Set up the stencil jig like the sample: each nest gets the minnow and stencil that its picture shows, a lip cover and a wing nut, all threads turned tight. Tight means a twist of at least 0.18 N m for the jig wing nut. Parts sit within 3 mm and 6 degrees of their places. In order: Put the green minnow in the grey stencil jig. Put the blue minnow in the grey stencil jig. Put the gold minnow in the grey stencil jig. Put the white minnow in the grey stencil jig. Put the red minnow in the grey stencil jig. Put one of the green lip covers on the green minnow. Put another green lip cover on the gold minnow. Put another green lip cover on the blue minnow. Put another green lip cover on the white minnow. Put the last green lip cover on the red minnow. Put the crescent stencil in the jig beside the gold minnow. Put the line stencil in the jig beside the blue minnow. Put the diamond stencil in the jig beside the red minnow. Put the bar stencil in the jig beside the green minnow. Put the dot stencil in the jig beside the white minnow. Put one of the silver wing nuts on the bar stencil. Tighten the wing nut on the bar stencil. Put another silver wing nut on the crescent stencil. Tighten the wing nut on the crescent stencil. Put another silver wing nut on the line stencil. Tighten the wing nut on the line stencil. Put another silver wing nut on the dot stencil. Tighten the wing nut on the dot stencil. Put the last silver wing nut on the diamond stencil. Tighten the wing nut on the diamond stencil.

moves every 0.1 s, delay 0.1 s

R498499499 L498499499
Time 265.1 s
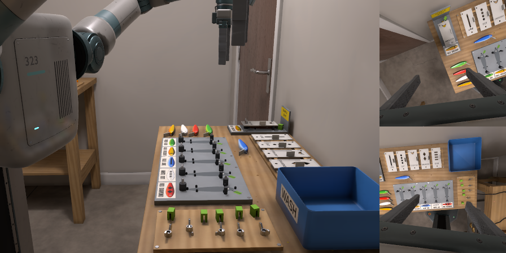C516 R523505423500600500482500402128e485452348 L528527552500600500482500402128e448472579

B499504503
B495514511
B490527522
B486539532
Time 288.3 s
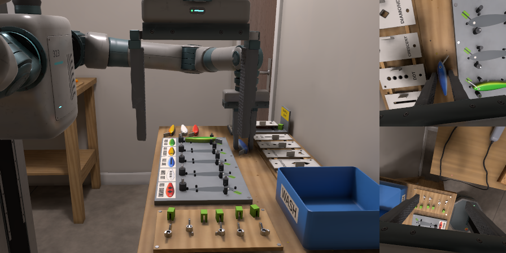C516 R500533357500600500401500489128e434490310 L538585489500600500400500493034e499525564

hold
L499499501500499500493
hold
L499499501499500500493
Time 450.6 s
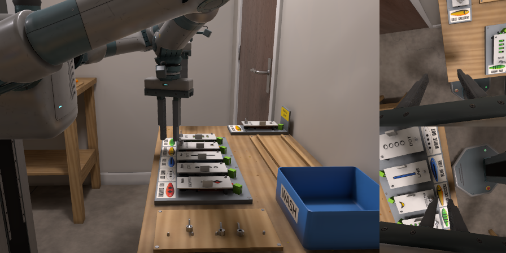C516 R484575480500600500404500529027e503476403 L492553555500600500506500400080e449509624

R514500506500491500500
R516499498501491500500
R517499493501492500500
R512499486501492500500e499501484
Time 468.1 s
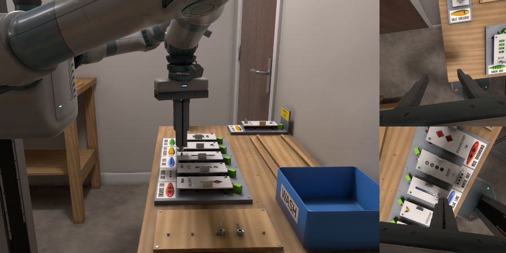C516 R492572456500600500405500470002e498478376 L492553555500600500506500400080e449508624

R499506499
R499506499
R499507499
R499506500
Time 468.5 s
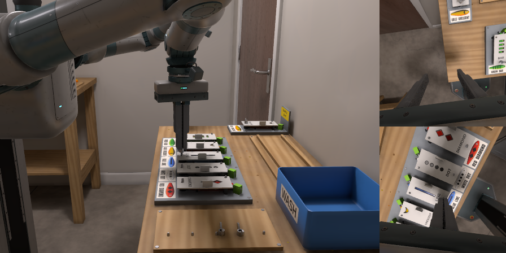C516 R492574456500600500405500470002e499479376 L492553555500600500506500400080e449508624

R499505499
hold
hold
hold
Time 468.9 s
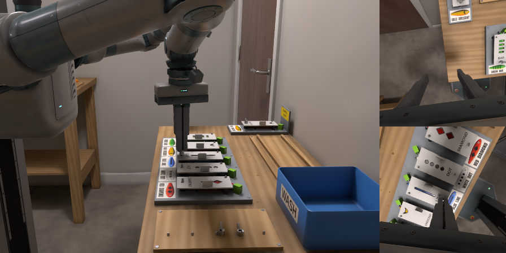C516 R493575457500600500405500470002e499480376 L492553555500600500506500400080e449508624

R498501498500523500500
R498501498500545500500e499494503
R498501498500562500500
R498501498500564500525e498490504
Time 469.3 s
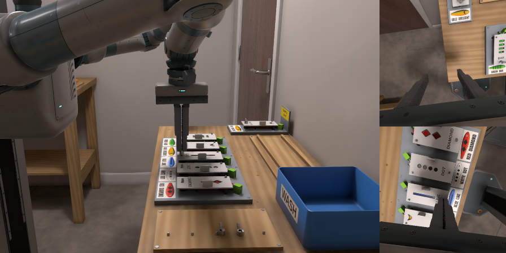C516 R493575457500600500400500498002e499480376 L492553555500600500506500400080e449508624

R498501498500548500500
R498501499500527500500
R499499499
hold
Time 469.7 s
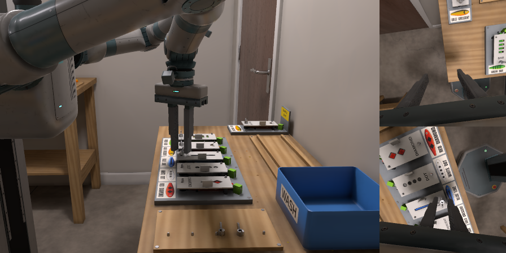C516 R492575456500600500412500547027e498477378 L492553555500600500506500400080e449508624

R500498499
R499497498
R493497492500497500500
R486498486500495500500
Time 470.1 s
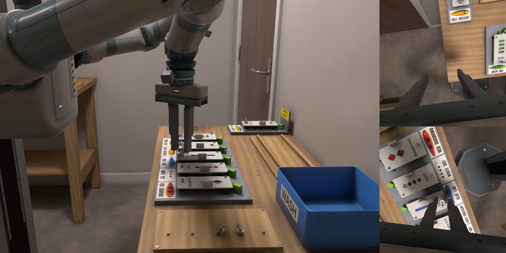C516 R492575456500600500412500548027e498477378 L492553555500600500506500400080e449508624

R482499488501493500500
R480500495501492500500
R480500502500491500500
R481500506500491500500
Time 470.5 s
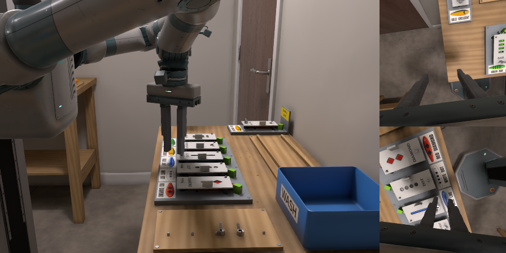C516 R487575453500600500409500541028e497477374 L492553555500600500506500400080e449508624

R488500513500491500500e505498517
R497499519500491500500e506499522
R504499524500492501500e508501524
R507499525500492501500e508503523
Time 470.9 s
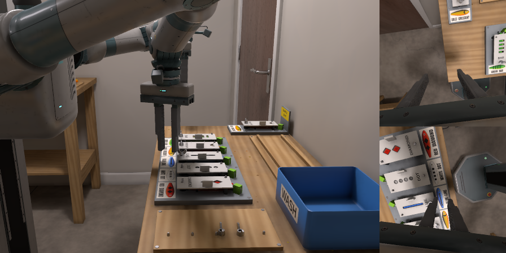C516 R484575457501600499405501531027e498476379 L492553555500600500506500400080e449509624

R511499517501491500500e505504513
R514500506501491500500
R517500498501491500500
R517500493500492500500
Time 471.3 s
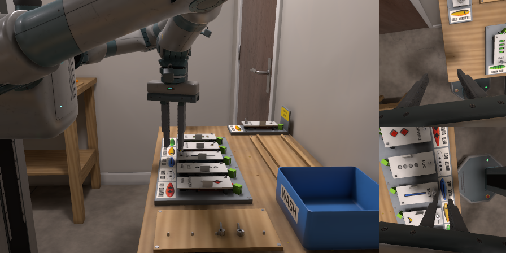C516 R488575463500600500402500522027e500476385 L492553555500600500506500400080e449509624

R512500486500492499500
R505500478500492499500
R499499471500491499500
R495499469500491500500
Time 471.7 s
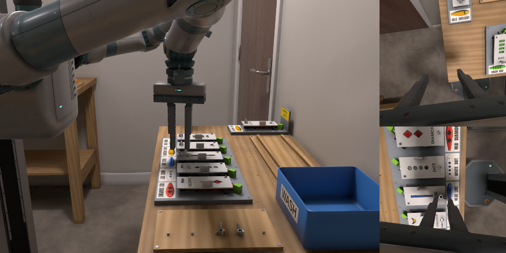C516 R492575459500600500401500512027e499478380 L492553555500600500506500400080e449509624

R490499475500491500500
R485500486500492500500
R482500494499492500500
R481500499499492500500e501497505
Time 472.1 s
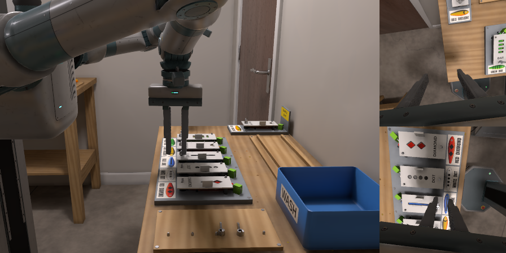C516 R489575451500600501400500503028e497479372 L492553555500600500506500400080e449509624

R483499508500491500500e504497513
R489499517500491500500e508499521
R494499524500491500500e510499527
R497500526500492501500e510502528
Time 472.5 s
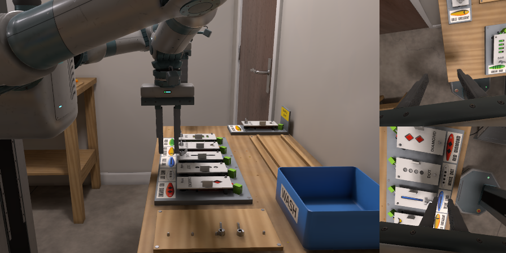C516 R484575454501600500400501493027e498478375 L492553555500600500506500400080e449509624

R504500520500492500500e507502519
R510500511500491500500e504504508
R515499505501491500500
R517499500501491500500
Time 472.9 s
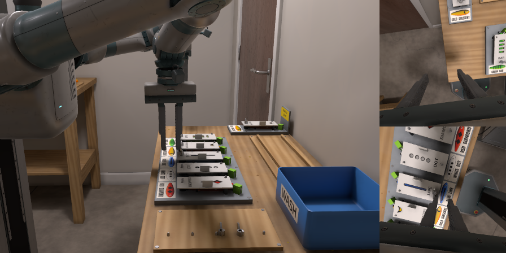C516 R486575460500600499401500483027e500478383 L492553555500600500506500400080e449509624

R516499492501492500500
R513500482500492500500
R510500473500492500500
R507500470500491499500
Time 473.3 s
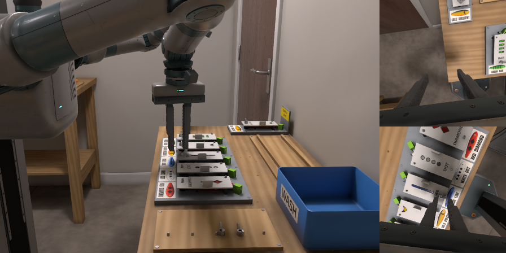C516 R491575458500600500404500473027e500480379 L492553555500600500506500400080e449509624

R500500474500491499500
R491499482500492499500
R485499488499492500500e496497492
R482499492499492500500
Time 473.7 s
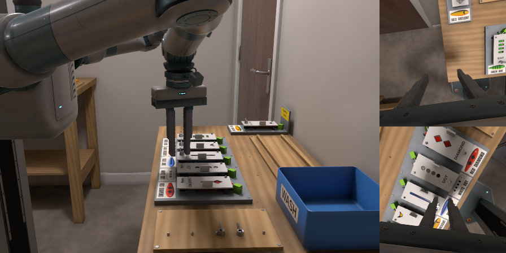C516 R491575450501600501407501464028e497482370 L492553555500600500506500400080e449509624

R481499501499491500500
R483499511500491500500
R485500520500491500500
R487500523500492501500
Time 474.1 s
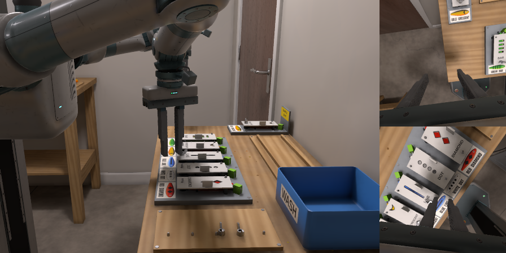C516 R486575451501600500411501455027e497480371 L492553555500600500506500400080e449509624

R495500521500491501500
R505499515500492500500
R512499511501491500500
R515499507501491500500e502503503
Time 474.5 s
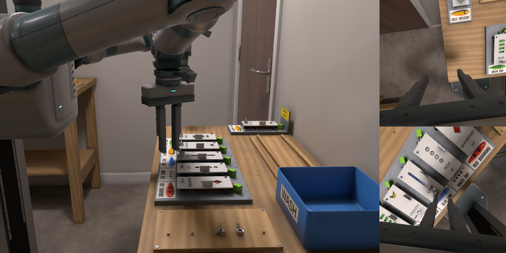C516 R485575457500600499415500447027e500481379 L492553555500600500506500400080e449509624

R518500499501491500500e499503494
R518500488500492500500
R518500479500492500500
R517500475500492499500
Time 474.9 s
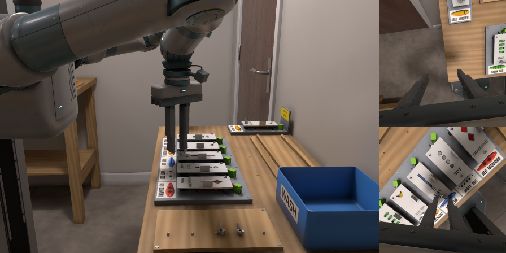C516 R490575457500600500421500438027e500481378 L492553555500600500506500400080e449509624

R509500476500492499500
R499500480500492499500
R490499483500491500500
R486499486500491500500
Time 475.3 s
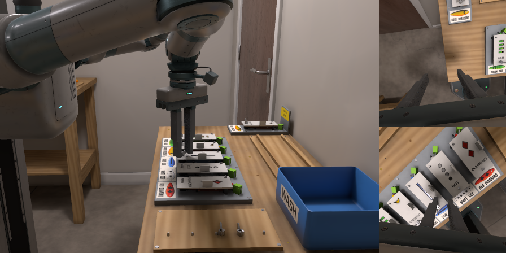C516 R494576450500600500427501431028e497483370 L492553555500600500506500400080e449509624

R482499494500491500500
R479499504500491500500
R478500513500492500500
R479500517499492501500
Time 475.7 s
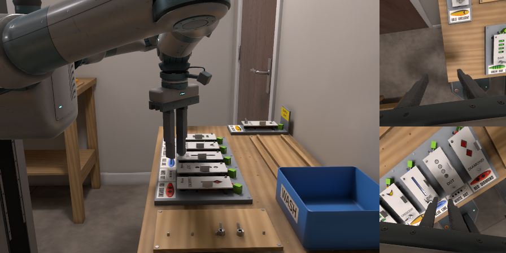C516 R488576449501600500435501424027e496483367 L492553555500600500506500400080e449509624

R488499517500491500500e508497522
R499499516500491500500
R507499515500491500500
R511500513500492500500
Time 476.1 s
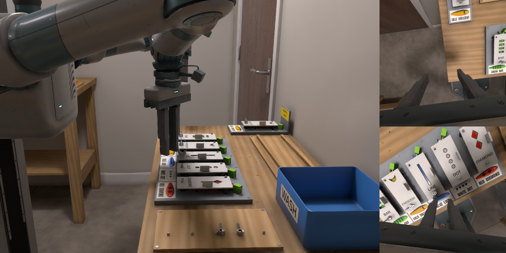C516 R485576454501600500442500418027e499482375 L492553555500600500506500400080e449508624

R516500506501492500500
R520500497501492500500
R517499494
R511499497
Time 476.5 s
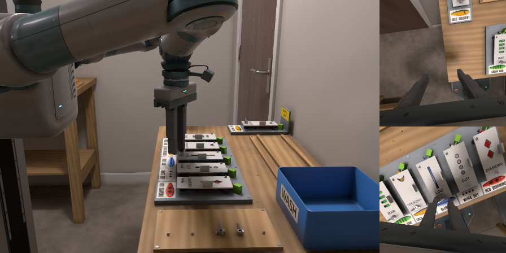C516 R490576456500600500450500413027e500483376 L492553555500600500506500400080e449508624

R505499500
hold
hold
hold
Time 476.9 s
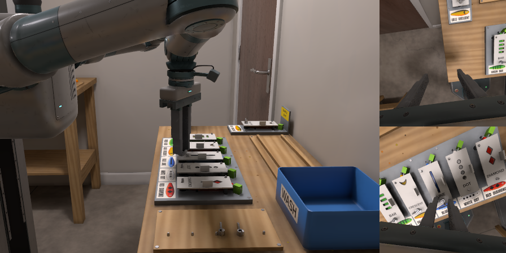C516 R492576456500600500452500412027e500484375 L492553555500600500506500400080e449508624

hold
R499500499500500500493
hold
R499500499500500500493
hold
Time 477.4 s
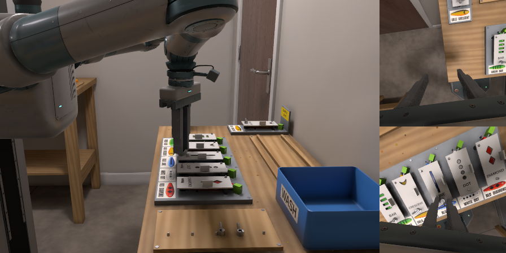C516 R492576456500600500452500412021e500484375 L492553555500600500506500400080e449508624

R500499499500500500495
hold
R499499499500500500497
hold
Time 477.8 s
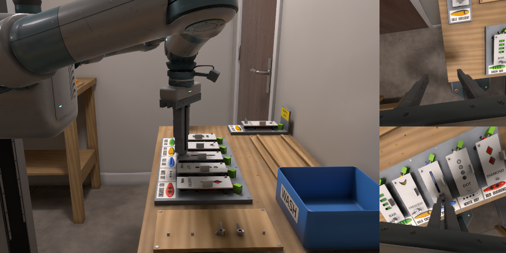C516 R493576456500600500452500412008e500484375 L492553555500600500506500400080e449508624

R499499499500503499497
R499499499500519500500e499496502
R499499499500539500500
R499499499500554500504
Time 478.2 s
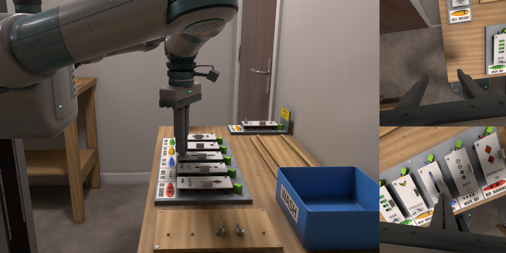C516 R493576456500600500447500415002e500484375 L492553555500600500506500400080e449508624

R499499499500560500500e498492503
R499499499500562500500
R498499499500560500500
R498499499500544500500
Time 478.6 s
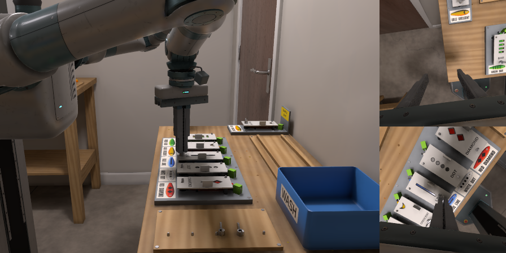C516 R493576456500600500407500463002e499481376 L492553555500600500506500400080e449509624

hold
hold
hold
hold
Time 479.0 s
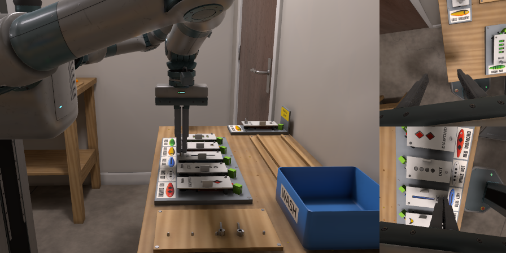C516 R493576456500600500400500499003e499480377 L492553555500600500506500400080e449509624

R498499499500502500500
hold
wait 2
R498499499500501500513
hold
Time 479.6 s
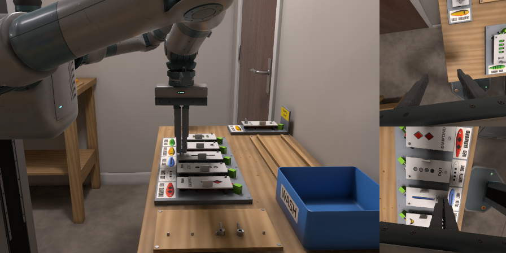C516 R493576456500600500400500500003e499480377 L492553555500600500506500400080e449509624

hold
hold
hold
hold
R499491499
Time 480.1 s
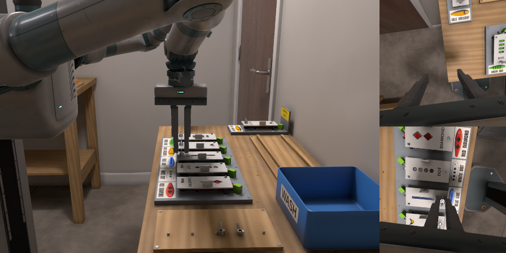C516 R492576456500600500400500501016e499480377 L492553555500600500506500400080e449509624

R500484496e494489495
R504482481e488490479
R508486462500499500500e482497461
R512492444e475504443
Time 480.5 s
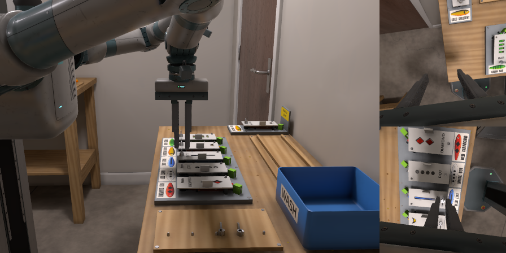C516 R493571454500600500400500501016e497477375 L492553555500600500506500400080e449509624

R514496434500498500500e469510435
R515498429500498500500e464514434
R515499429500498500500e460515436
R516499429500498500500e458516440
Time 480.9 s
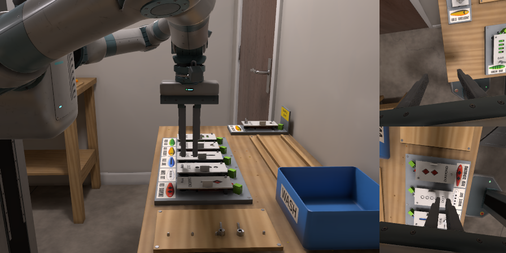C516 R498570432500600500400500499016e488479354 L492553555500600500506500400080e449509624

R516500428e456517444
R516500428499498500500
R516500427
R516499428499498500500
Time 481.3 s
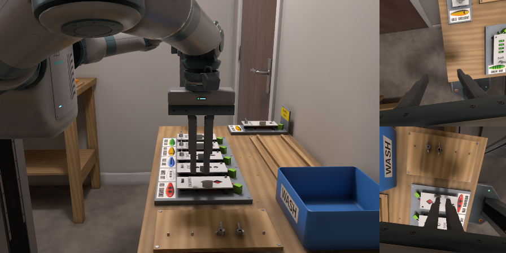C516 R504570409500600501400500497016e473485334 L492553555500600500506500400080e449508624

R516500428e458518465
R515504431499498500500e462516471
R514509438
R509515455
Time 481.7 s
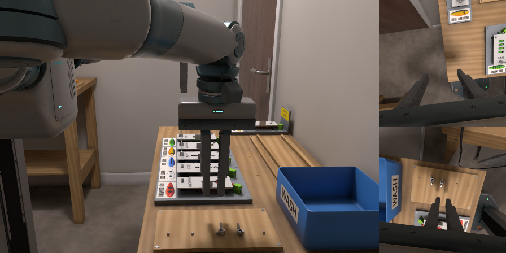C516 R510571386500600501400500495016e458491321 L492553555500600500506500400080e449509624

R505519474499499499500
R502515489
hold
hold
